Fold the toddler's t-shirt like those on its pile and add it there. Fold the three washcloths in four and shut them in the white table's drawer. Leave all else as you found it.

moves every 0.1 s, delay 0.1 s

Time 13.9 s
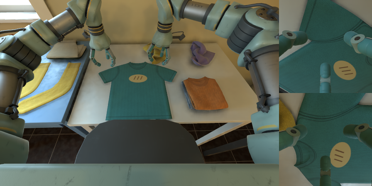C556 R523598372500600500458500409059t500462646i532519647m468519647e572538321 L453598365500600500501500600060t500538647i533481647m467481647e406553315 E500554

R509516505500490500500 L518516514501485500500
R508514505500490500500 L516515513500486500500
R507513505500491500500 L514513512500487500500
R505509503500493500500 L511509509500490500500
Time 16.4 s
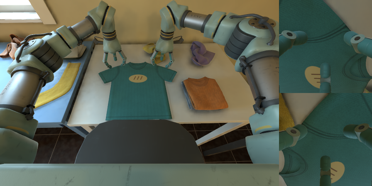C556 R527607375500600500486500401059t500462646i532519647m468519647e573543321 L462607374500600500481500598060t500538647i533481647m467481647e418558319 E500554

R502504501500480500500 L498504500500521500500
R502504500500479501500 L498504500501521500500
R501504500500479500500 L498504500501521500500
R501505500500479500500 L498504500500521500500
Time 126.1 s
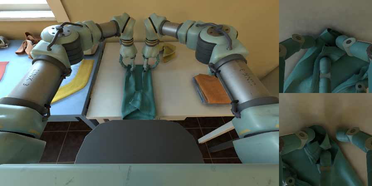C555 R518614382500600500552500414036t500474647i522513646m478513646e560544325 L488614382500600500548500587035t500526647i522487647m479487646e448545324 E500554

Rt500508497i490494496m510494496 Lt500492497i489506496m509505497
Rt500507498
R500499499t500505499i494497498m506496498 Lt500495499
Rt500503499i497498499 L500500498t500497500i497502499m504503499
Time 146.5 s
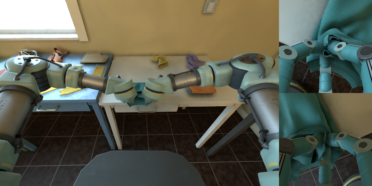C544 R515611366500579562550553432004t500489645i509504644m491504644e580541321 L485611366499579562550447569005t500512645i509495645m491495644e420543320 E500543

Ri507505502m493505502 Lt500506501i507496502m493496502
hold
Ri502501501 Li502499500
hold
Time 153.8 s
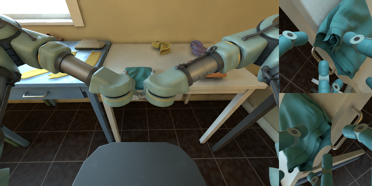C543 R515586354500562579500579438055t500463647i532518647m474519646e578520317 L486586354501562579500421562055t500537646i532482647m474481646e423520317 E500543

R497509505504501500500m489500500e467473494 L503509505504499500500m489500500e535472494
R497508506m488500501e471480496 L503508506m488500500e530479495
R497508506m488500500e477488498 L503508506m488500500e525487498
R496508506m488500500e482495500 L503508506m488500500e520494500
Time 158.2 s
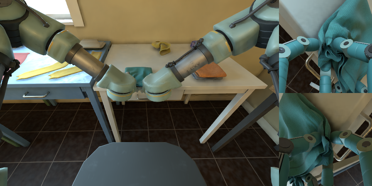C543 R514591363500562579500579438018t500486647i513507647m484515648e568509314 L486591364501562579500421562022t500521645i515491645m484491645e434508313 E500543

Rt500505500i495497500m506491498 Lm501501500
Rt500505500i494497499m507491498
Rt500506499i494496499 Lt500498500i498501500m502501500
Rt500507499i493495499m507490498 Lm502501499
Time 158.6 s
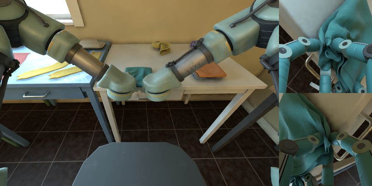C544 R515591360499562578500578438013t500490648i510506648m485514649e568509310 L487591361501562579500421562019t500519645i514492645m485491645e434509310 E500543

Ri497497498m508490497 Lm502501499
Rt500503498 Lt500498499i498501499m502501499
Rm509489497
hold
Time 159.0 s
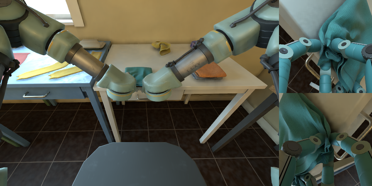C543 R515591360499562578500578438011t500492648i509508649m487514650e569509310 L487591361501562579500421562016t500518645i512493645m487492645e434509310 E500543

Rm508489497 Lt500499500i499501500
Rm508492498
Rt500505497i493495496m506493496 Lm501501500
Rt500509496i489493494m510491493 Lt500499500
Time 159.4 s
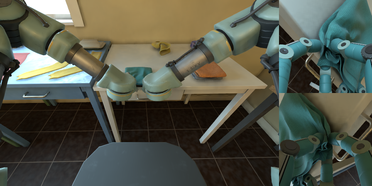C544 R515591360500562579500579438006t500490648i510506648m491508649e569509310 L487591361501562579500421562015t500517645i512493645m487492645e434509310 E500543

Rt500513494i485490491m514489490
Ri485491491 Lm502501500
Rm514490491 Lt500498500i498501500
hold
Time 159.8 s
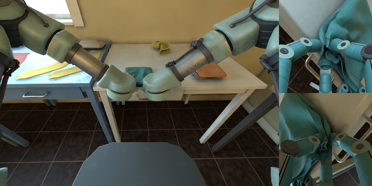C543 R515590364500561579500579439005t500491648i509506648m491507648e568509313 L486591364501562579500421562014t500517645i512493645m487493645e433508313 E500543

R500498499 L500498499i498501499m502501499
R500496499 L500496499t500498499i497502499
R500494499499500500500 L500494499
R500491500 L500491500499500500500t500498499m502501499
R500489500498500500500e504494496 L500489500e498494495
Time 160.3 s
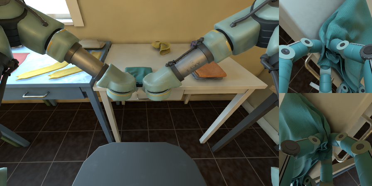C543 R515590364500562579500579438005t500491648i509506648m491507648e568508313 L486590364501562579500421562012t500516645i511494645m488493645e433507313 E500543

R500487500e504493495 L500487501498500500500
R500486500498500500500e504493495 L500487500
R500487500e505495496 L500487500498500500500
R500487501498500500500e505494495 L500487500498500500500
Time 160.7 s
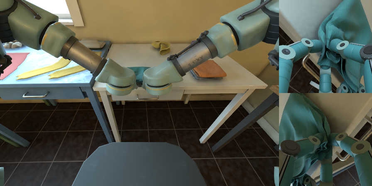C543 R514586364500563577500577437005t500491648i509506648m491507648e569505311 L486586364501563577500423563012t500516645i511494645m488493645e432504311 E500543

R500487501e505494495 L500487500498500500500
R500486501498500500500e505494495 L500486500498500500500
R500486500498500500500e505495496 L499486500
R500487500e504495496 L499487501498500500500
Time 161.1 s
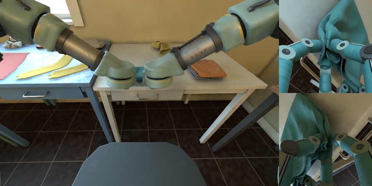C543 R515582365500565576500576435005t500491648i509506648m491507648e571503309 L486582365501565576500424565012t500516645i511494645m488493645e431502309 E500543

R500489500499500500500e503496497 L500489500
R500491500499500500500e502497498 L500491500
R500493500 L500493500
R500495499 L500495500
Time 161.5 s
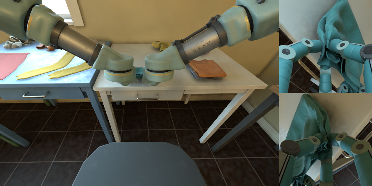C543 R515579365500567575500575433005t500491648i509506648m491507648e572501308 L486579365501567575500425567012t500516645i511494645m488493645e429500307 E500543

R500497499
hold
hold
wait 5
R500497500498500500500 L500497500498500500500
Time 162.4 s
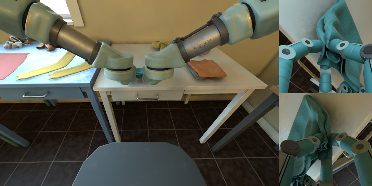C543 R515578365500567574500574433005t500491648i509506648m491507648e572500307 L486578365501566575500425566012t500516645i511494645m488493645e429500307 E500543

R500495502497500500500 L500495502497500500500
R500493505495500500500 L500492505495500500500
R501491508493500500500 L499491507493500500500
R501489510491500500500 L499489510491499500500
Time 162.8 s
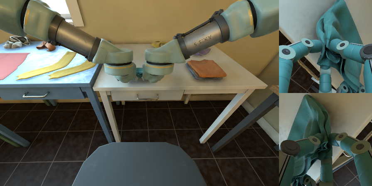C543 R515577366500570572500572430005t500491648i509506648m491507648e573500307 L486577366501569572500428569012t500516645i511494645m488493645e429499307 E500543

R501487512490500500500 L499488512490500500500
R500486512490500500500 L500486513489500500500
R500486512489500500500 L500486512489500500500
R500486512489500500500 L500486512489500500500
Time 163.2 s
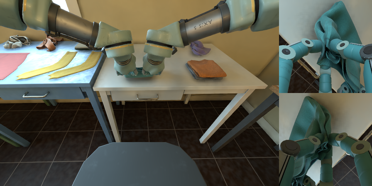C543 R515573370500578563500563422005t500491648i509506648m491507648e574500306 L486573371500578563500437578012t500516645i511494645m488493645e427499306 E500543

R500487512489500500500e494502502 L500487512489500500500e507502503
R500487511490500501500e492502503 L499488511490500500500
R500488510491500501500 L500488509491500500500
R500490507493500500500 L500490507493500500500
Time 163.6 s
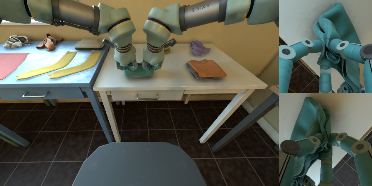C543 R515569374500585552499552415005t500492648i509506648m491507648e572500307 L486569375500585552500448585012t500516645i510494645m488493645e429499306 E500543

R500493505495499500500 L501493505495500500500
L500496502
R500497501 L500497500
hold
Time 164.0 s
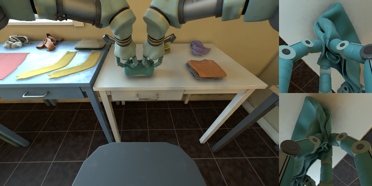C543 R515567376500588547500547412005t500492648i509506648m491507648e571500307 L486568376500588547500453588012t500516645i510494645m488493645e431500307 E500543

L500498499500500500500
hold
hold
L500498499
R500495499e498498502 L500494499e501498502
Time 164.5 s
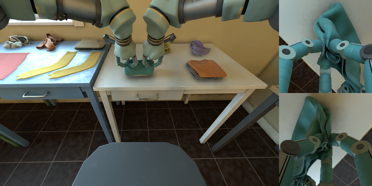C543 R515567376500588547500547412005t500492648i509506648m491507648e571500308 L486567376500588547500453588012t500516645i510494645m488493645e431500307 E500543

R500488498e498491502 L500488499e501491502
R500479498e499483502 L500479499e501482502
R500471498e499477502 L500471499e501476501
R501465499e498473501 L500465498e501473500
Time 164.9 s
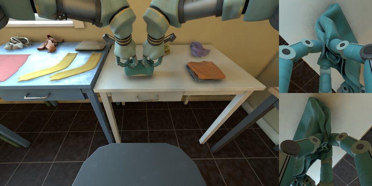C543 R514567375500588547500547412005t500492648i509506648m491507648e570502306 L486568375500588547500453588012t500516645i510494645m488493645e431501305 E500543

R501467499e498474501 L500467498e501474501
R500470499e498475502 L500470499e501476502
R500472499e498476502 L499472499e501476502
R500473499e498477502 L499474499e501477502
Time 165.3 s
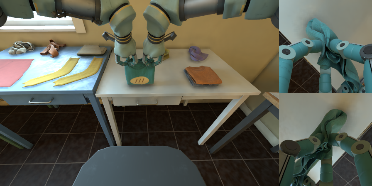C543 R513565377499588547500547412005t500492648i509506648m491507648e569501308 L484565377500588547500453588012t500516645i510494645m488493645e429500307 E500543

R500474499e498478502 L500475499e501478502
R500475498e498479503 L500476498e501479503
R500475499e498478503 L500475499e501478503
R500476499e498478503 L500475499e501477503
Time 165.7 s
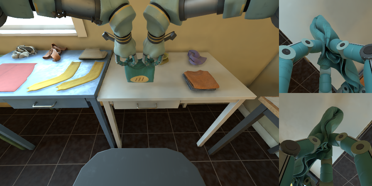C543 R511563373500588547500547412005t500492648i509506648m491507648e567498303 L482563373500588547500453588012t500516645i510494645m488493645e427498303 E500543

R500479499e499479504 L500479499e501479504
R500486498e499487504 L500486499e501486504
hold
hold
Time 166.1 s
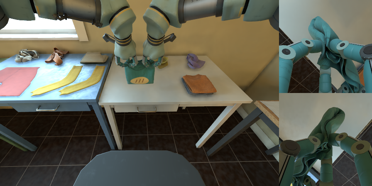C544 R514563375499588547500547412005t500492648i509506648m491507648e571497306 L486563375500588547500453588012t500516645i510494645m488493645e431496306 E500543

hold
R500498499
hold
hold
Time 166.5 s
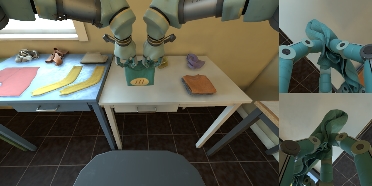C544 R514564375499588547500547412005t500492648i509506648m491507648e571497306 L486564375500588547500453588012t500516645i510494645m488493645e431496306 E500543

L500498498
hold
hold
hold
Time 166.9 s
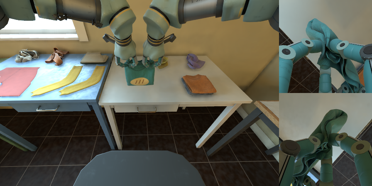C544 R514563375499588547500547412005t500492648i509506648m491507648e571497306 L486564375500588547500453588012t500516645i510494645m488493645e431496306 E500543

hold
hold
hold
B500498500
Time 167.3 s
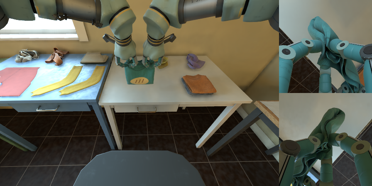C544 R514563375499588547500547412005t500492648i509506648m491507648e571497306 L486564375500588547500453588012t500516645i510494645m488493645e431496306 E500543

B500492500
B500482500
B500471500
B500461501
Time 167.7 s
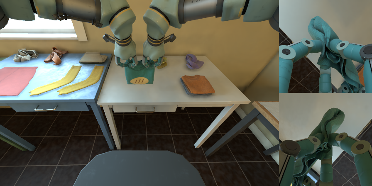C544 R516563375500588547501547412005t500492648i508506648m491507648e573497306 L488564375501588547499453588012t500516645i510494645m488493645e432496306 E500543

B500452501
B500444501
B500439500
B500435500
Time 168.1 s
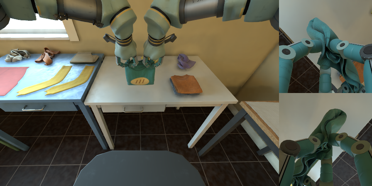C543 R516566373499588547502547412005t500492648i509506648m491507648e571500305 L488566372499588547498453588012t500516645i510494645m488493645e431499302 E500543

B500433501
B500432501
B500433501
B500436500
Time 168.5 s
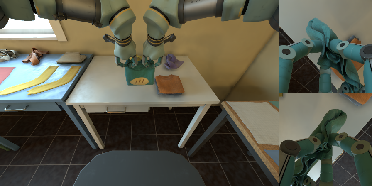C544 R516566373500588547500547412005t500492648i509506648m491507648e568499304 L487566373500588547500453588012t500516645i510494645m488493645e428498304 E500543

B500441500
B500448500
B500456501
B500466501
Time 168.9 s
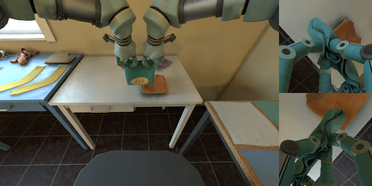C543 R519568376499588547499547412005t500492648i509506648m491507648e571501306 L490568376500588547501453588012t500516645i510494645m488493645e431500307 E500543

B500476500
B500486500
hold
hold
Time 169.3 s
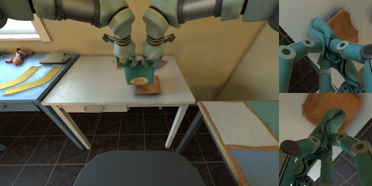C543 R511568376499588547501547412005t500492648i509506648m491507648e566502308 L482568376500588547499453588012t500516645i510494645m488493645e426501307 E500543

hold
hold
hold
hold
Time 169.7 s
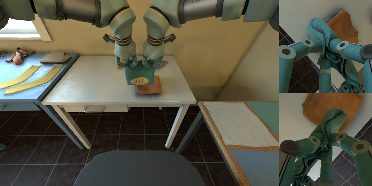C543 R517563375500588547500547412005t500492648i508506648m491507648e574497306 L489563375500588547500453588012t500516645i510494645m488493645e433496306 E500543

hold
hold
hold
R499499498
